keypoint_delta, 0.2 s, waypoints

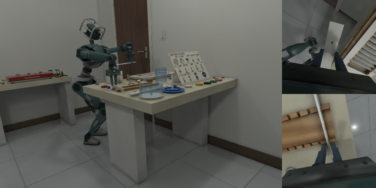R -237 267 1598, 0 100 0, -85 0 -53, 21. L -134 144 2387, 0 100 0, 82 0 -57, 35. Base. Camera 1055, -1 22 97, 100 6 0

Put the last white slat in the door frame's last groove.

R500509499501500501501500501 L500499500471500520529500480 B500500500
